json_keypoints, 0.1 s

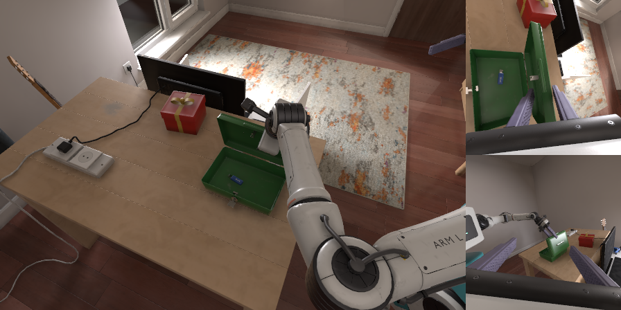R 440 -90 375, -1 100 -7, 96 -1 -29, 128. L 510 429 199, 57 -17 -80, 56 -63 53, 44. Camera 39 701 766, 60 -21 -77, -36 -93 -3
{"right": {"points": [441.6, -209.9, 383.4, 369.4, -89.4, 396.3, 511.2, -90.8, 354.0]}, "left": {"points": [441.7, 448.9, 295.6, 528.5, 408.8, 216.4, 492.4, 449.0, 182.2]}}

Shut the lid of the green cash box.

{"right": {"points": [441.7, -210.0, 383.3, 369.6, -89.6, 396.1, 511.5, -91.1, 353.7]}, "left": {"points": [414.7, 483.7, 283.8, 506.0, 433.9, 215.9, 473.3, 470.5, 175.1]}}
